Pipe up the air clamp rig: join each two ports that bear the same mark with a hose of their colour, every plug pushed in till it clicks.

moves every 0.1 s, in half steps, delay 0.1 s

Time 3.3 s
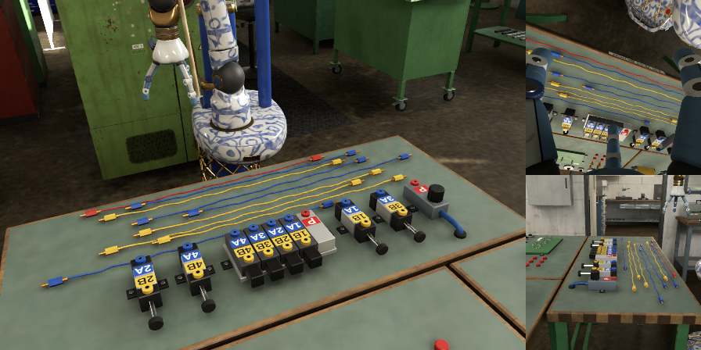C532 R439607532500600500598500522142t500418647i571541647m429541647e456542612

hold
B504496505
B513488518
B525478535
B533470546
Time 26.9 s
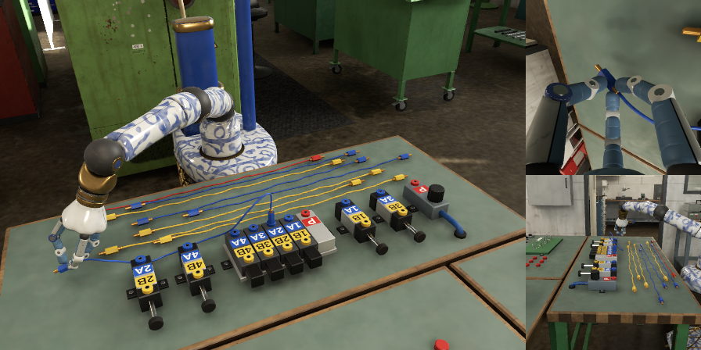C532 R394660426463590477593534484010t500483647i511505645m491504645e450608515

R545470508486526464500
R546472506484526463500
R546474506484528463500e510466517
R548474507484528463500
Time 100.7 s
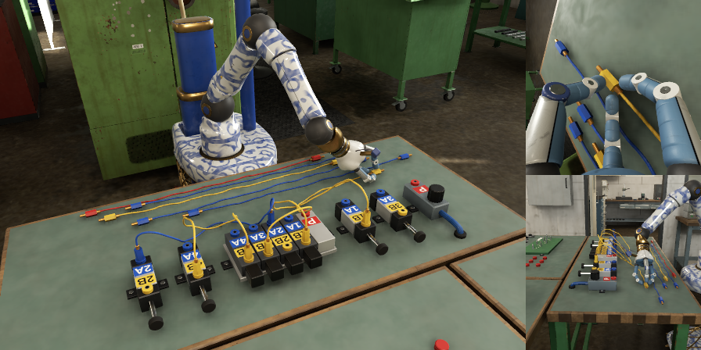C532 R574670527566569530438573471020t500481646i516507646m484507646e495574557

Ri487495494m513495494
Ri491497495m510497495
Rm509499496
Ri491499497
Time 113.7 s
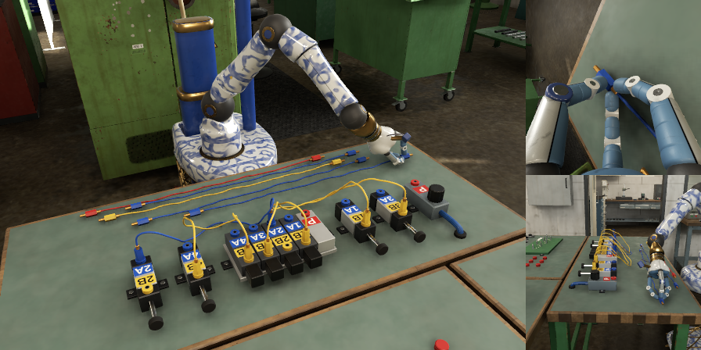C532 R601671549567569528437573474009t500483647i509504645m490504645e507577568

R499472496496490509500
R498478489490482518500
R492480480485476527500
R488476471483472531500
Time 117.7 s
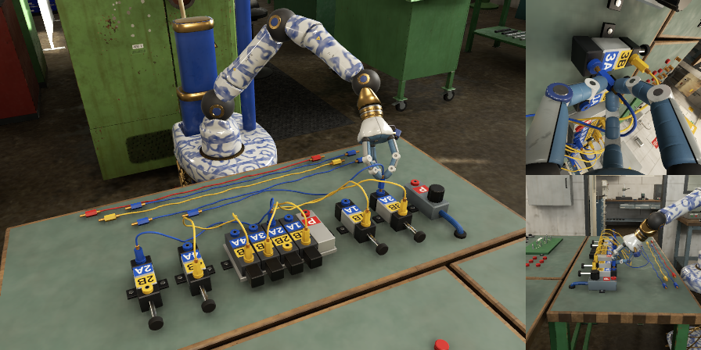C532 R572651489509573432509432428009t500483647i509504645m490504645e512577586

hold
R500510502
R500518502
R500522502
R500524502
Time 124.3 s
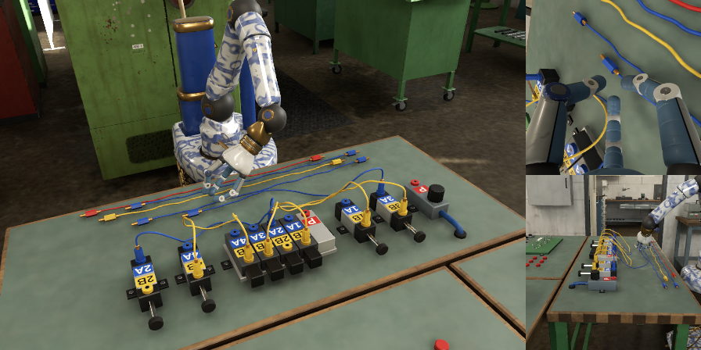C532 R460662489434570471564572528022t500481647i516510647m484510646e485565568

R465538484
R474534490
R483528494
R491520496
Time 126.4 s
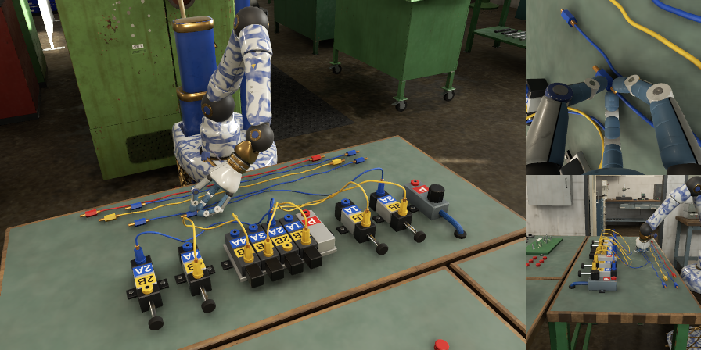C532 R452672485434569471563572528009t500483647i510502644m491503644e490570560

R501464496503502488500
R504460491506506475500
R512452484511508463500
R520442478512508458500
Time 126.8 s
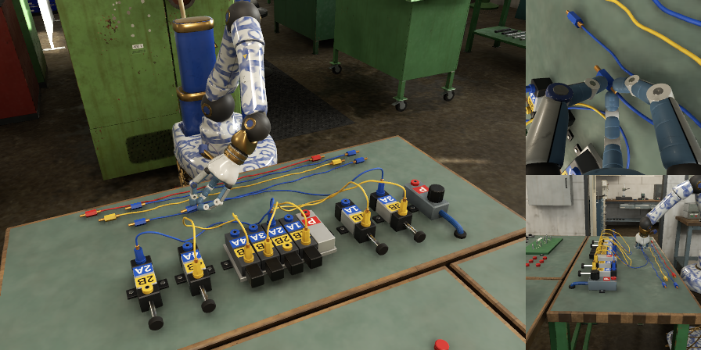C532 R453665485440575474570566528008t500483647i510502644m491503644e482566563

R528436469512508456500
R533434463513506454500
R539436458511506451500
R543440455511508451500
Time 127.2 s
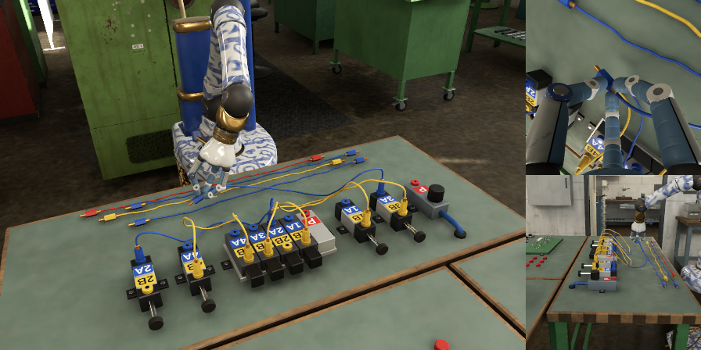C532 R460653479466593484588537529008t500483647i510502644m491503644e472563564

R546444451513508454500
R549450450513506454500
R549458450513508452500
R547468449513508452500
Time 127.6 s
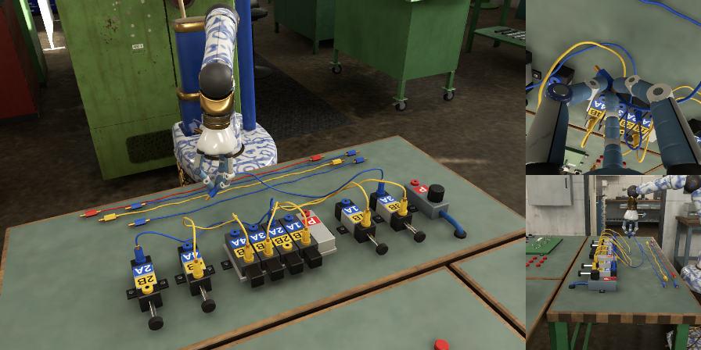C532 R471640469498600494597503525008t500483647i510502644m491503644e470567554

R544480451513508452500
R541492456513508452500
R538506462511508451500
R532520466511508453500
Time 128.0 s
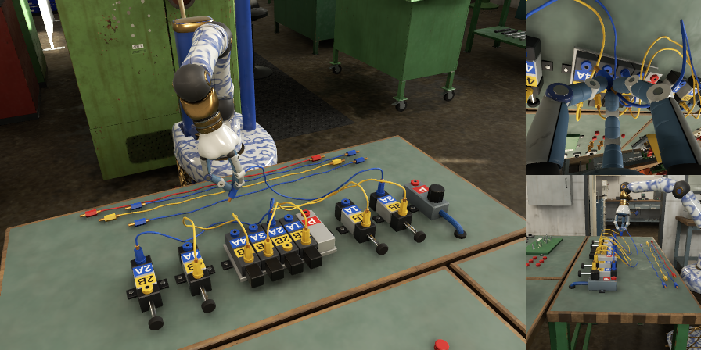C532 R481635459532595503593468519008t500483647i510502644m491503644e465576539

R525532473512508456500
R517542481511506461500
R509542490509506469500
R505534495507504479500
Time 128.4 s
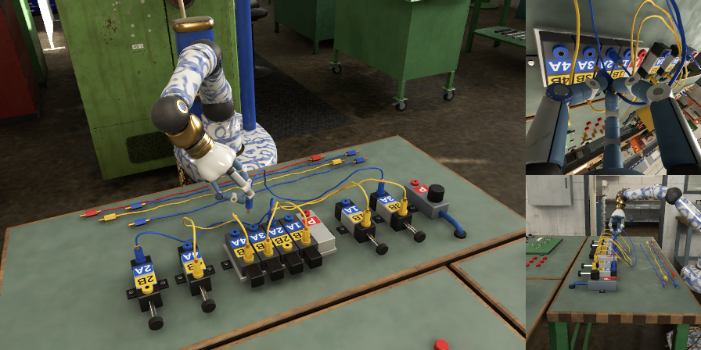C532 R488640454560580507579440511008t500483647i510502644m491503644e458584530

R502526499e500510492
R500522500
hold
R500504500
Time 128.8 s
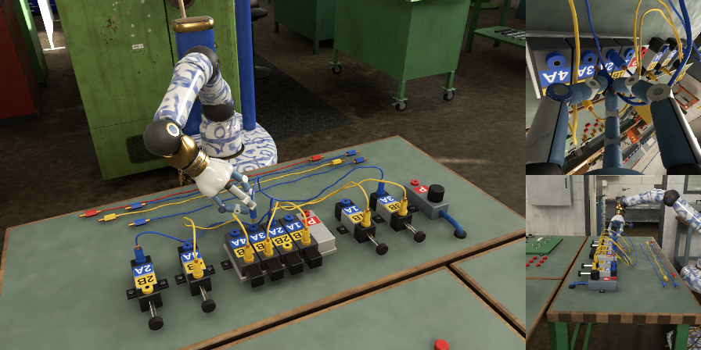C532 R489645453567574509573432508008t500483647i510502644m491503644e457586528

hold
R500500500
hold
R495504503501500504500
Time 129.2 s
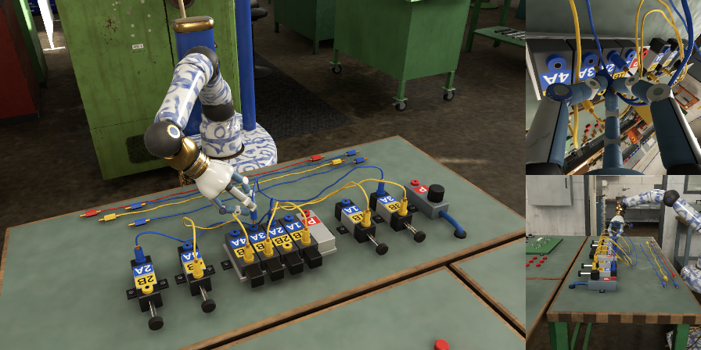C532 R489646453567574509573432507008t500483647i510502644m491503644e457587527

R495508505503500507500
R497508503
R500508500501500502500
R503508497
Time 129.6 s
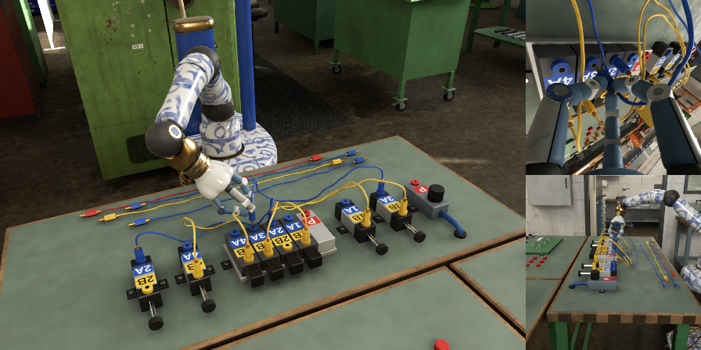C532 R488647454565576509575435507008t500483647i510502644m491503644e457587528

R505508497
R504510499
R502508500
R500504500
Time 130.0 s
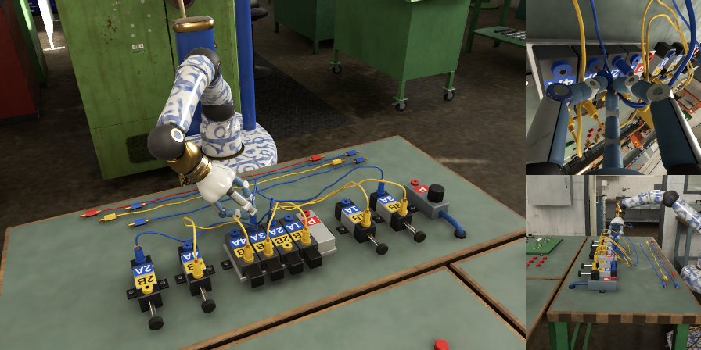C532 R489649453564576510576435506008t500483647i510502644m491503644e458587527

hold
hold
R498510500
R496518501
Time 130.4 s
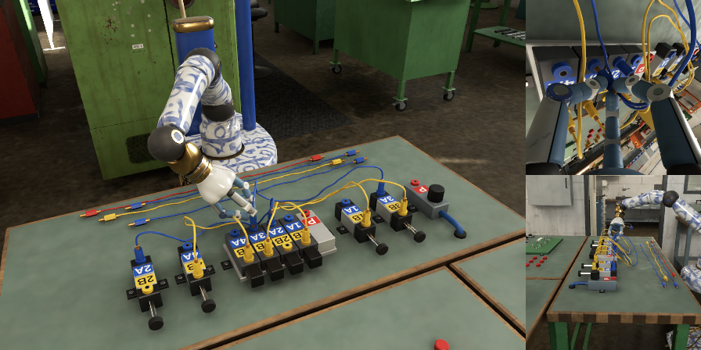C532 R489650453564576510576435507008t500483647i510503644m491503644e458587527

R496524501
R496528499t500499500
R496528499
R497532497
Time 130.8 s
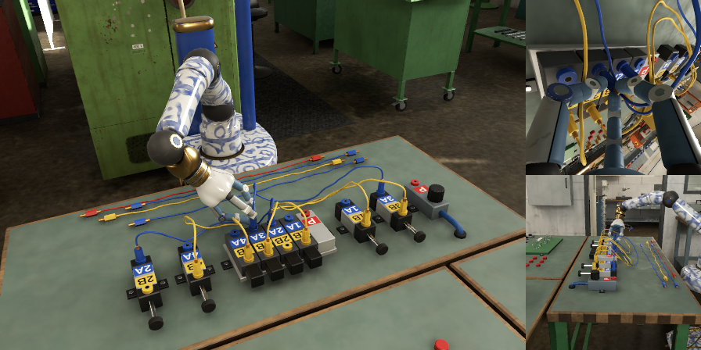C532 R488652453565576510575435507011t500483647i510506645m491508645e457588526

R497538497
R499542498i493494497m507492497
R500534498i493493497
R504530499
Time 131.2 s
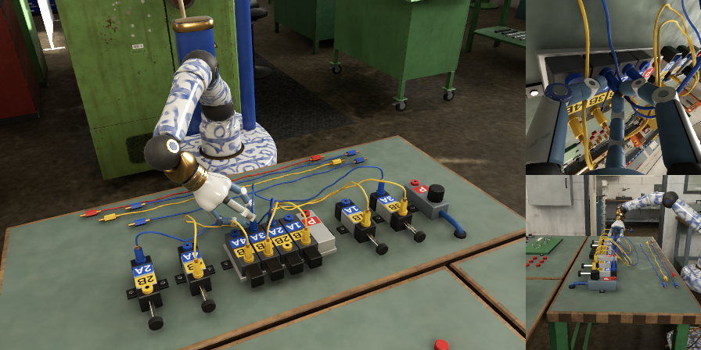C532 R486655453565575509575434507017t500482647i510513645m491514645e456589525

R510520500
R512510501
R516500502
R516494502
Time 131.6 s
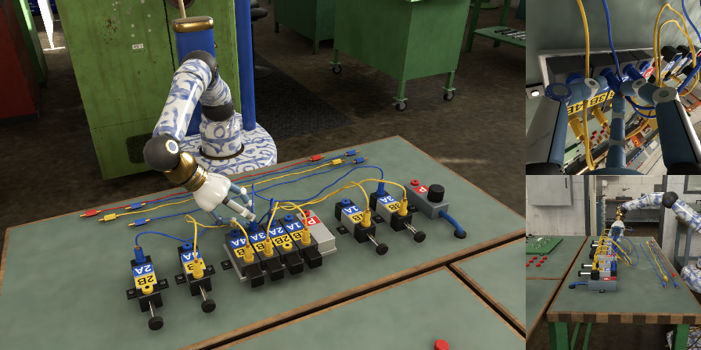C532 R486654453565575509575434507016t500482647i510512645m491513645e456589526

R512492501i493496497m507494497
R506492499m507499498
R504494501i493501498m507502498
Ri493501498m506501498
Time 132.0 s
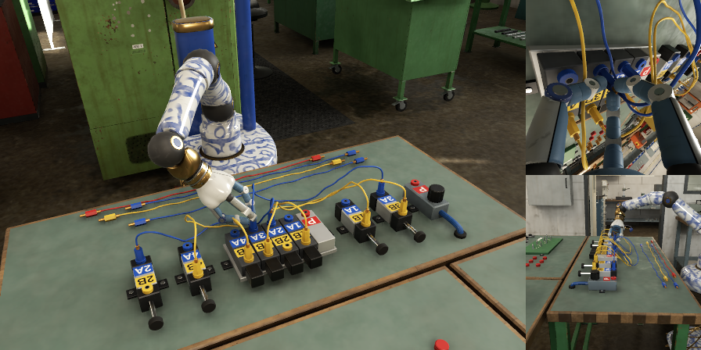C532 R488653453564576510576435506010t500482647i511504645m491505645e457588526

Ri494500498m506499498
hold
Ri506507502m493505501
Rt500499500i508509502m491507501
R500498500i508509502m490508501
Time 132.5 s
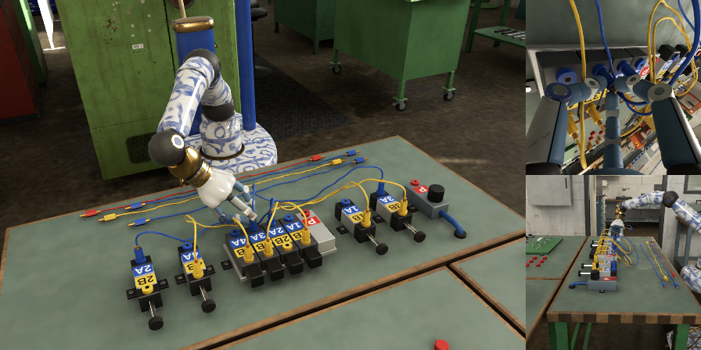C532 R488652453564576510576435506014t500482647i513506646m488506646e458588526

R496496499t500499500i503503501m496503501
R490492498i500499500m499500500
R486484499m501499500
R480476497m501499500
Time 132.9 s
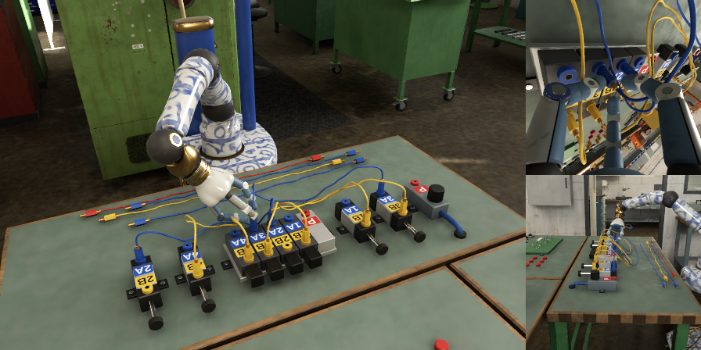C532 R487651453564576510576435506024t500481647i517510647m482511647e457588526

R476468498499500504500m501499500
R471468500498500510500
R474474506494496519500
R475486513491494531500
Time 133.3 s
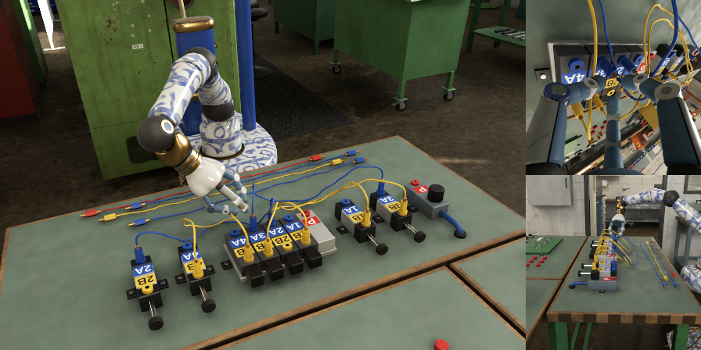C532 R482645453560579509579439508022t500481647i517510647m483510647e456587527

R469492519489492540500
R459496527488492544500
R451502534488490544500
R446506539488490544500e534456557
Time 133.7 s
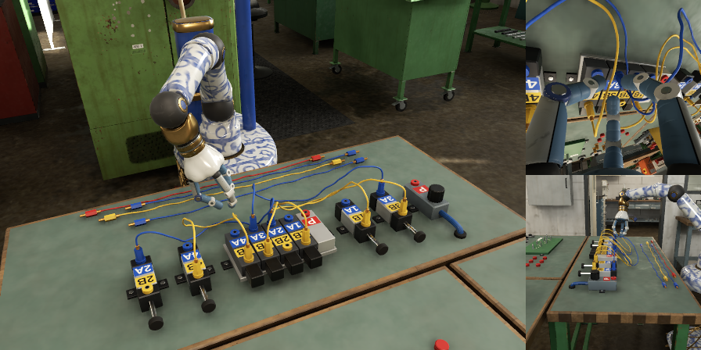C532 R473644457535593504592464517022t500481647i517510647m483509647e461580534

R439512543487492546500e533458561
R436516547487492546500
R433518548487490546500
R433522548487490546500
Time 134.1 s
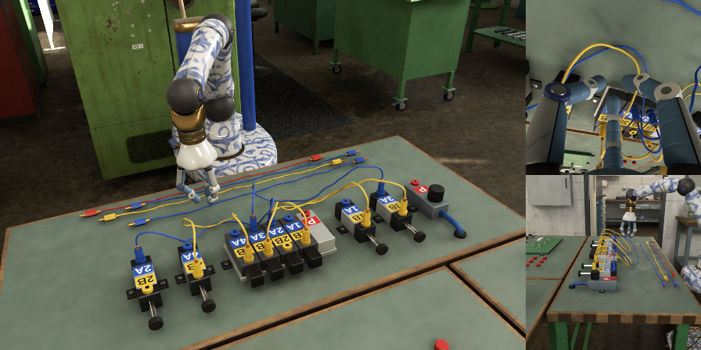C532 R460647466504600496597497525022t500481647i517509647m483509647e466571547

R433524548487492546500
R436526547487492546500
R441528544487492546500
R446530539487492546500
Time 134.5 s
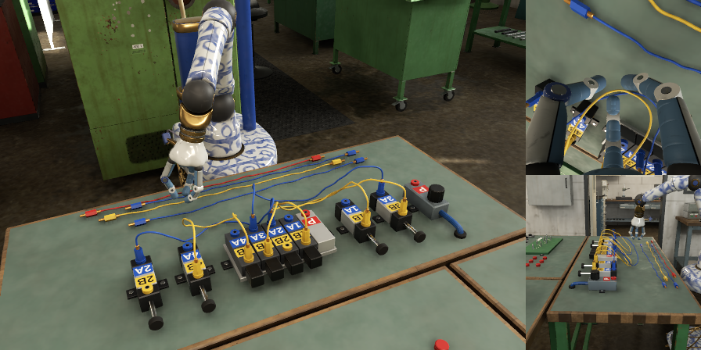C532 R445652476472595485590531530022t500481647i517509647m483509647e468564560

R451532534487492546500
R459530527488490544500
R471526520489492540500
R483520512490494533500
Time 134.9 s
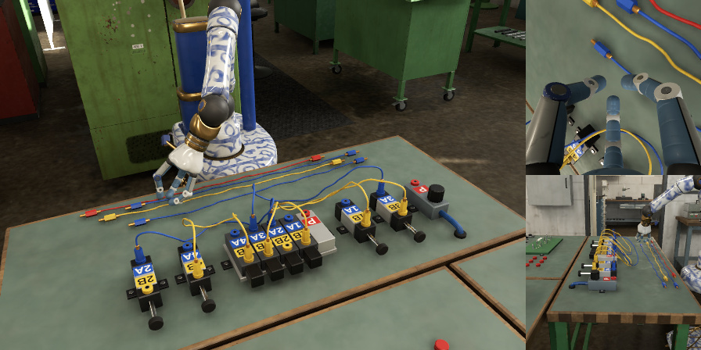C532 R434658482446580474574560531022t500481647i517509647m483509647e471562566

R490516506495496523500e541512491
R493512503497498514500
R496508501
R498502501500500502500
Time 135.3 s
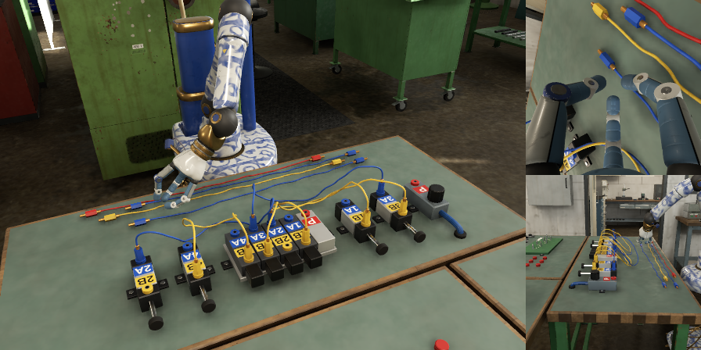C532 R431661483435570469563571530022t500481647i517509647m483509647e479564565

hold
hold
R478508489500504500500
R458518478500506502500
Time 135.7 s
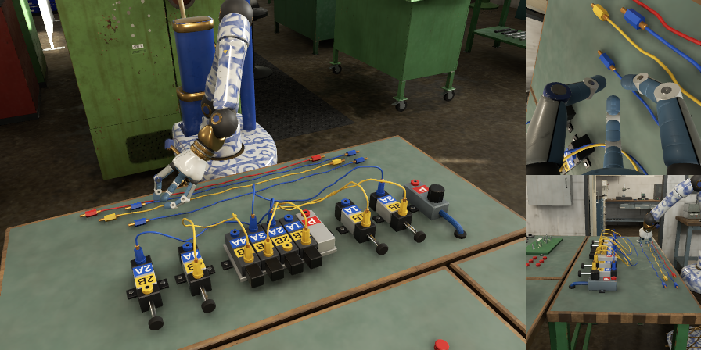C532 R431661483435570469563572530022t500481647i517509647m483509647e479565564

R453530475500508502500
R459536480500508500500
R472534487
R481526492
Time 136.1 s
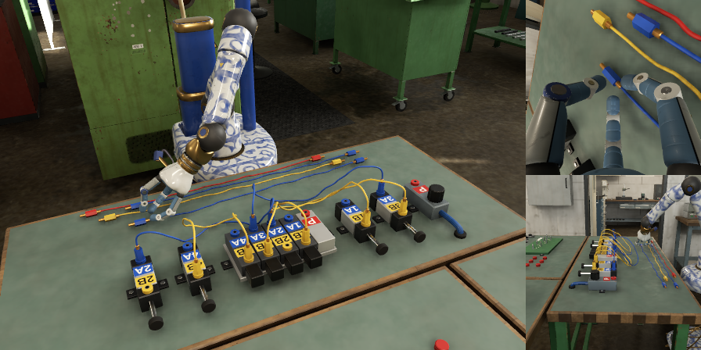C532 R421668478433569473564572526022t500481647i517509647m483509647e482570555

R491520496
R495514497
R498508500
Ri500503501
